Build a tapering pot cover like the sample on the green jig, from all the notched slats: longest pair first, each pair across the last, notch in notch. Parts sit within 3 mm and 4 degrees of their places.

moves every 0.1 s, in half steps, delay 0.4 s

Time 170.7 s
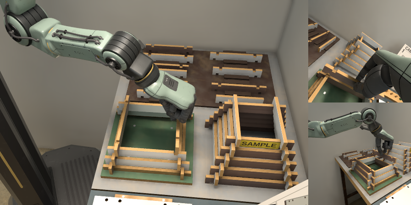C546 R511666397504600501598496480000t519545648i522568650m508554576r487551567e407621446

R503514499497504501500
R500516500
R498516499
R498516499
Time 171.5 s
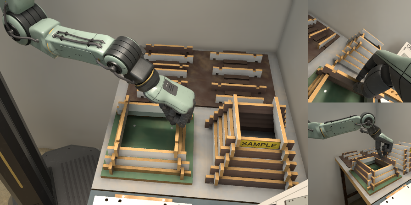C546 R511671397504600499597496478000t519545648i522568650m508554576r487551567e406621447

hold
hold
R500502500t501505499i501495499
Rt500499500i500499500
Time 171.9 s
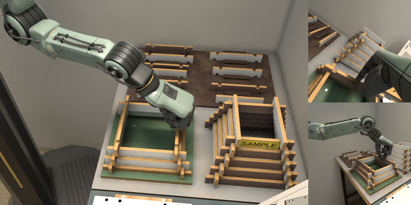C546 R511673397504600499597496478000t519545648i522568650m508554576r487551567e406621447

Ri500501500
R500498500
R499478502t500500499i500501500
R504456508497496501500t500499500i500501500
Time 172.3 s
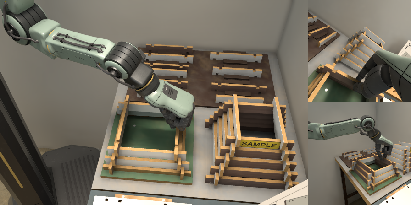C546 R511673397504600499597496478000t519544649i522569651m508554576r487551567e406621447

R522448535495486503500
R542450564493476502500t500498501m500498504r500498505
R556472587489468503500t500499500m500499504r500497508
R562496600489462503500i499501500m500499509r500498509
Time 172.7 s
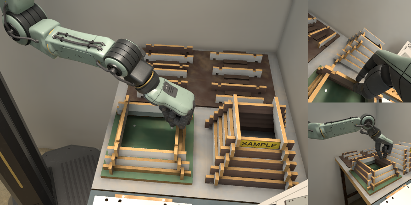C546 R511669398504600498598496479000t519543648i522570651m508554576r487551567e406621447

R565510603487456500500m499501506r500499507
R565516603486452498500m500500504
R563518604486450498500m500500503r500500502
R561520604487448496500m500500503r500500501
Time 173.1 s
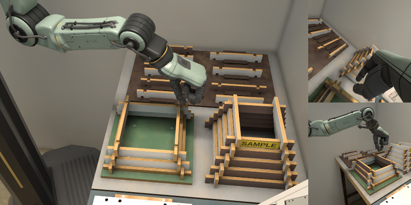C546 R520662413503600491600497499001t519542649i522571651m508553580r487549574e409621446

R561520604486448491500
R561520604487446489500m500500502
R559520603487446489500
R559520603489446490500
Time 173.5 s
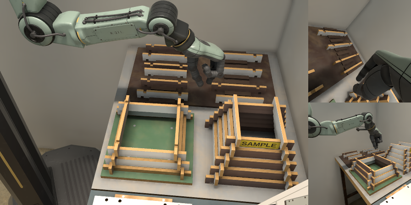C546 R537666438510598480592499540001t519542648i521571651m508553587r487548579e421619445

R560522601491448489500m500500501
R558522601492450487500
R558522601494454486500
R557524596496458486500
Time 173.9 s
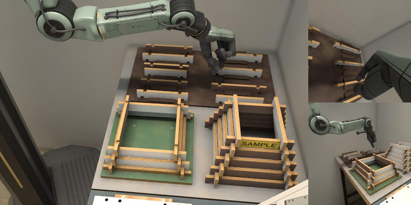C546 R550670462525594476568500574001t519542648i521571651m508553589r487548579e433617448

R549528583497466489500
R542530570499474491500
R531532552500480494500
R521534532501486496500
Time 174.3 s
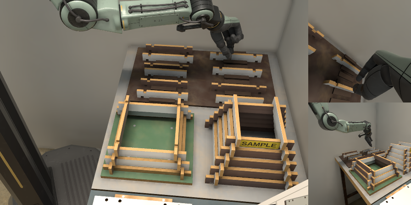C546 R564676484541589482538501592001t519542648i521571651m508553590r487548579e449611453

R510528514501494496500
R503514503
R498504499
hold
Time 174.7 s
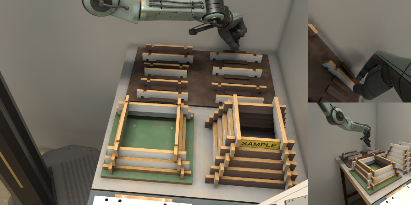C546 R571683497548587488523501597001t519542648i521571651m508553590r487548579e461603458

hold
R499512497
R499522497
R501524498
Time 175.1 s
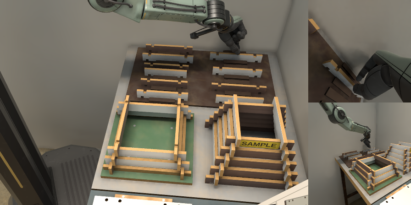C546 R572684498549586488523500597001t519542648i521571651m508553590r487548579e462603458

R500520500
R498512499
hold
hold
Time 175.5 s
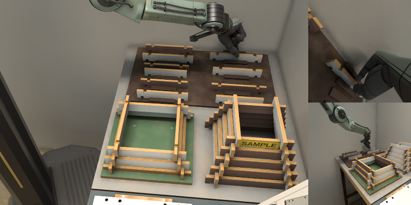C546 R572688497549587489523500597001t519542648i521571651m508553590r487548579e464601459

R500502500t500503500i500495500
Rt500504500i501494500
Rt500504500i501493499
R500496500t501502499i501496498
R500476500t501506498i501493497m500500498r500500498
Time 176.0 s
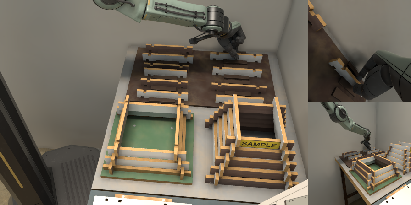C546 R572690497549587489523500597001t519542648i521571651m508553590r487548579e465600459

R499450497500498500500t501510497i501490497m500499496r500500496
R488440484500494500500t501511497i502490497
R479438468500490500500m500500496r500500496
R467442452500488500500m500500496r500500497
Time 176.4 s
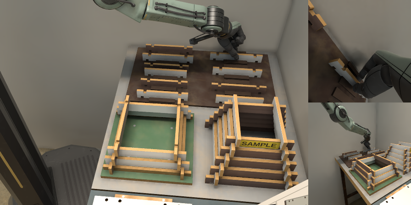C546 R572689497549587488523500597000t519543649i522568650m508553590r487548579e464602458

R454452428500488500500m500500496r500500497
R440460411500490500500m500500496r500501497
R436460406499498497500
R436458406497508495500m500500496r500501497
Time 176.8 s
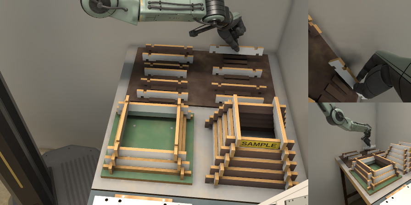C546 R568676493550586491517500599000t519544649i522567650m508552585r487548574e454608454

R436458406497518495500
R436460406496528494500m500501497r500501497
R435460408494538492500
R437460408492546491500
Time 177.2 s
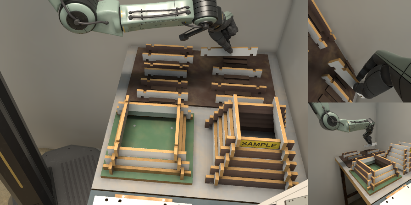C546 R555666473552585493513500599000t519544649i523567650m508552580r487549571e438615447

R438462406492550491500t502510497m500501499r500501499
R436466406492552491500
R436468406492550493500
R435472403494544494500
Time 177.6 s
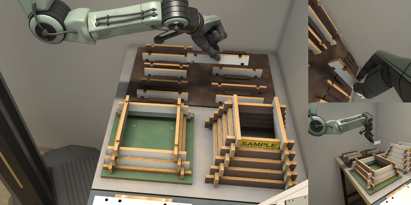C546 R541656452554582478536501593000t519544649i523567650m508553577r487550568e417620446

R433480403495532496500
R434488405497520497500
R442494418501508498500
R447502428502498501500
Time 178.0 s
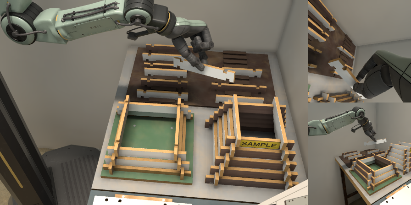C546 R527648430546577456567502574000t520544649i523567650m508554576r487551567e400620449

R452506434503490503500
R456512442505484504500
R459516445507480504500
R461516445507476504500
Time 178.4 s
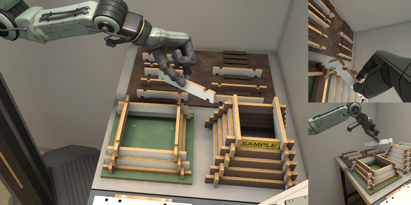C546 R513645411543576452575499566000t520544649i523567650m508554576r487551567e394620454

R457520444507470504500
R451526438510460507500
R450530433511452510500
R455534437511450512500
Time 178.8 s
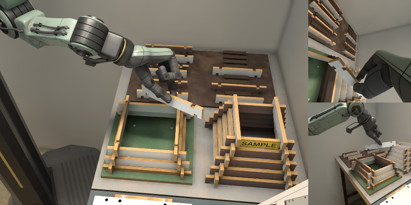C546 R503648398548579462565497576000t520544649i523567650m508554576r487551567e401620452

R461538445511452512500
R477538467508466509500
R491536489502482507500
R498522499501492504500
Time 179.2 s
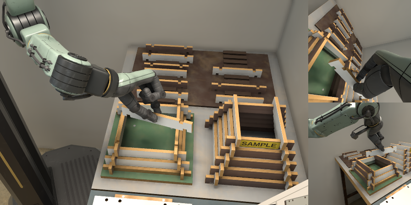C546 R494653388553583481542494590000t520544649i523567650m508554576r487551567e410620440

hold
R500500500
hold
Rt503510497
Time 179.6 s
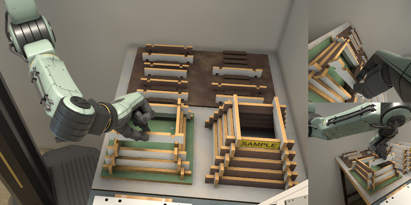C546 R488662381551586499518491598000t520544649i523567650m508554576r487551567e417618426

hold
R499504502500502500500
R499510502501506498500
R499514502501506498500
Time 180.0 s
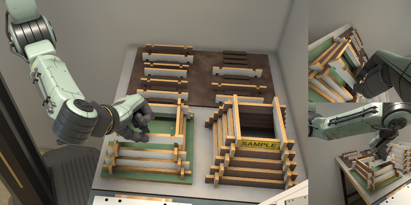C546 R488662381550586500517491598000t520544649i523567650m508554576r487551567e418617425

R499516502501504498500
R500516500
R500516500
R500514500
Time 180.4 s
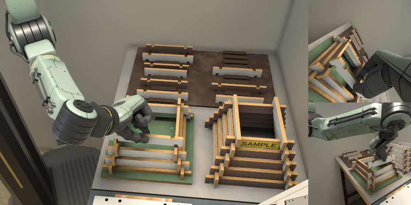C546 R488664381551586499520490598000t521544649i523567650m508554576r487551567e417618426

R500516500
R500516500
hold
hold
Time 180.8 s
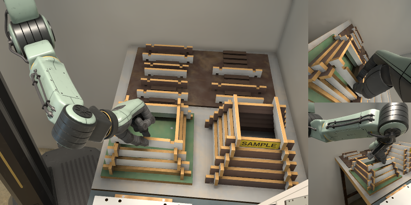C546 R489667381551586498520490597000t520544648i523567650m508554576r487551567e417618426

hold
hold
R500494500498498499500
R500490500498494499500
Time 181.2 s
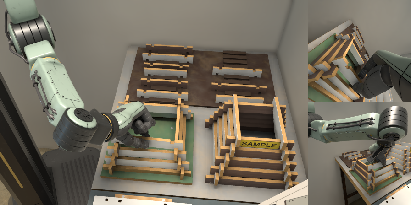C546 R488669381551586498521490597000t520544648i523567650m508554576r487551567e417618426

R500488500500494500500
R499492497500494500500
R498500499
R500510500
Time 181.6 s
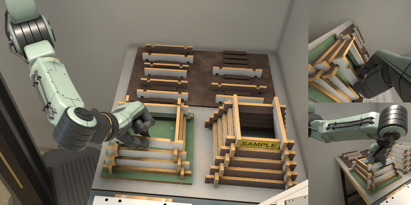C546 R488668381552586498519491598000t521544648i523567650m508554576r487551567e417618426

R500514500
R500514500
R500514500
R500512500
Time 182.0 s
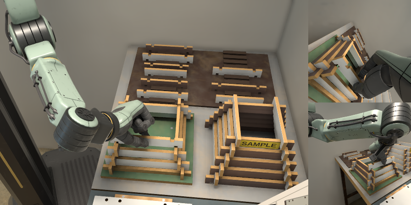C546 R488669381552586500516491598000t521544648i523567650m508554576r487551567e417617425

R500508500
hold
hold
Rt501505499i500495499
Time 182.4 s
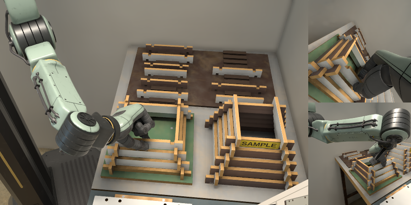C546 R488671381552586500516491598000t521544648i523567650m508554576r487551567e417617425

R500502500t501500500i500499500
Rt500499500i500501500
R500496500
R501478503t500499500
R503456505t500499500i500501500
R517432518499500502500t500498500i500502500
R538422539i500503500m500500502r500499502
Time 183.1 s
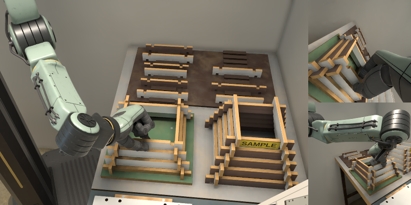C546 R488672381552586500516491598000t520543649i522569651m508554576r487551567e417617425

R558442561501500504500t499500500m500498505r500499506
R575468579501500504500i499501500m500499509r500497508
R584490586499500504500m500499505r500498508
R583506588499502504500m500500503r500499506
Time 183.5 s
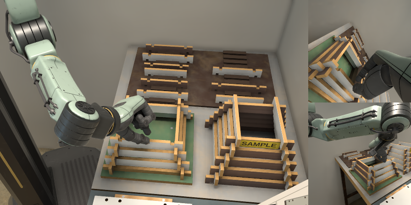C546 R491660384551586499516492598002t520541649i522570651m508554576r487551567e418618427

R580514591501502504500m500500503r500500504
R575516594501500504500
R567518597501500503500m500500503
R557520604501502503500m500500503r500500501
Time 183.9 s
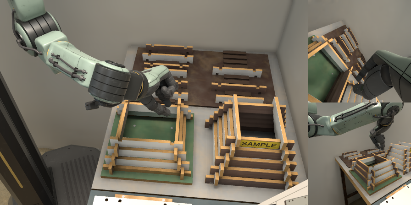C546 R505654399547588498517493598001t519541649i522572651m508553584r487548575e420618431

R542520612499502504500
R526520616499502504500m500500502
R508518618501500504500
R492518617501500504500
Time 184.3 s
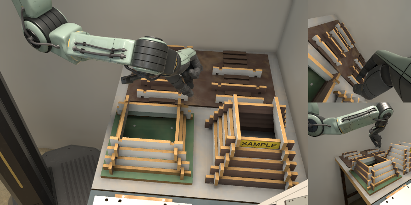C546 R523658422543590497518495598001t519542649i521572651m508552587r487548579e424618437

R477520617501502504500
R466520613501502504500
R455518612501500504500
R452520609501500504500
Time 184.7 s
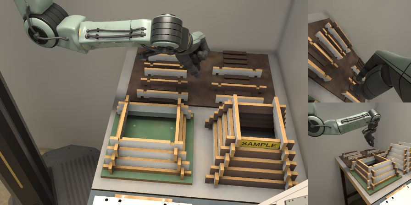C546 R527662448538592495520497598001t519542649i521572651m508552589r487548580e421619444

R451528606501500504500
R452536602501500504500
R458552590501500504500
R466564573
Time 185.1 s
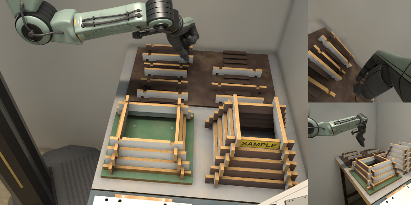C546 R519666473534594493521499598001t519542649i521572651m508552589r487548580e411620448

R480560544502500501500
R490548518
R495528503502500501500
hold
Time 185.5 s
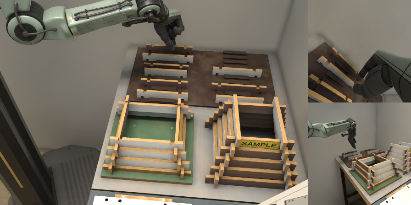C546 R509676494531595492522501598001t519542649i521572651m508552589r487548580e406621447

R500500500
hold
R500502500
R500512500
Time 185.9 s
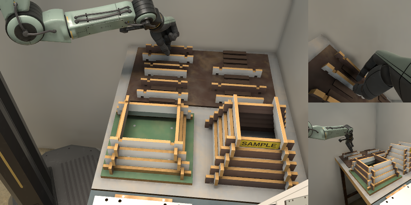C546 R507684498530595492522501597001t519542649i521572651m508552589r487548580e405621447

R500522500
R499526502
R499522502
R500512500
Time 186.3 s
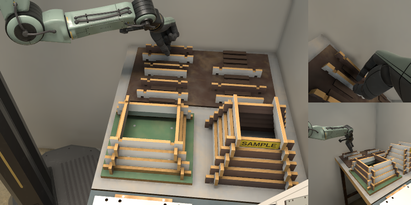C546 R507685498530595493522500597001t519542649i521572651m508552589r487548580e405621447

hold
R500500500
hold
Rt500502500i500497500
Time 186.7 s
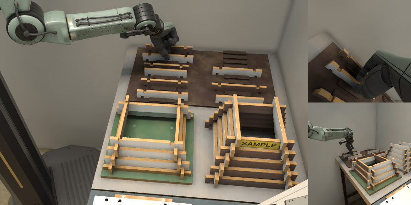C546 R507690498530595493522500598001t519542649i521572651m508552589r487548580e406621448

R500502500t500505500i501493500
Rt500505500
Rt500501499
R500496500t501505498i501494497m500500499r500500499
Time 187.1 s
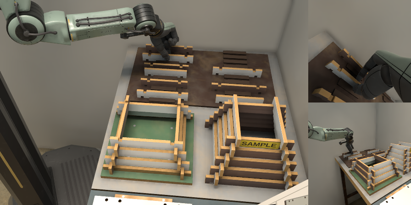C546 R507690498530595493522500597001t519542649i521571651m508552589r487548580e406621448

R500476500t501509497i501490496m500500496r500500496
R499452497t501512497i501490496
R497426484m500500496r500500496
R494410467502500501500m500500496r500500497
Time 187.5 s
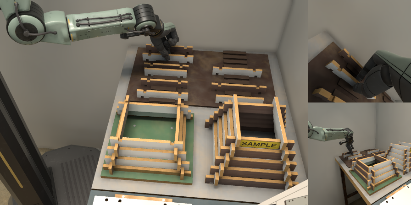C546 R507690498530595493522500597000t519543649i522567651m508552589r487548580e406621448

R489420436m500500496r500500497
R484442407502498501500t502510497m500500496r500501497
R481460395502498501500m500500496r500501497
R484470394502500501500
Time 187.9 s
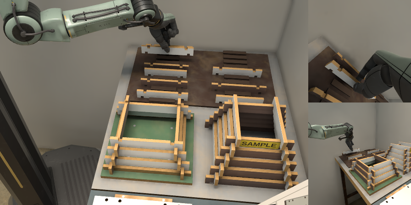C546 R506674495530595494522499598000t519544649i522567650m508553584r487548575e403621447

R483478396502500501500m500500497r500501497
R483482398
R481482397499498502500m500501498r500501498
R482480393501498503500m500501498r500501498
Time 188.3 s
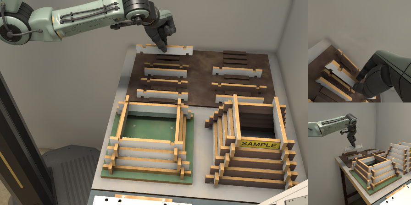C546 R502664473531595497521496598000t519544649i522567650m508553579r487549571e398620448

R483482391
R481486389499500502500
R482488387500498500500
R483498391
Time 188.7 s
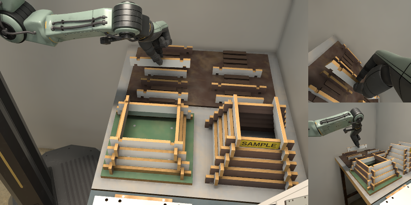C546 R499660453531595499520494598000t519544649i522567650m508553577r487550568e399620449

R484512407499500502500
R491526444
R497532478
R499520496
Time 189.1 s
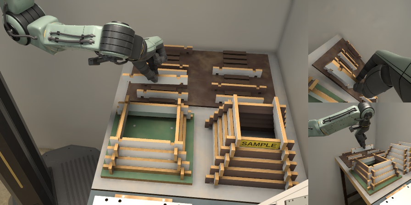C546 R495657429532595501519492598000t519544649i522567650m508554576r487551567e406621447

R500506500
hold
hold
R500506500495502503500
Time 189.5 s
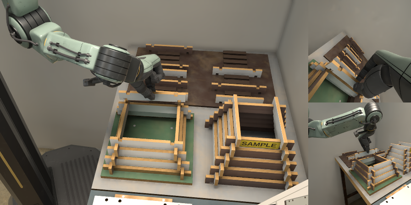C546 R493662418532595502519492598000t519544649i522567650m508554576r487551567e410620443

R501512503491504503500
R501516503493502502500
R500516500
R500514500
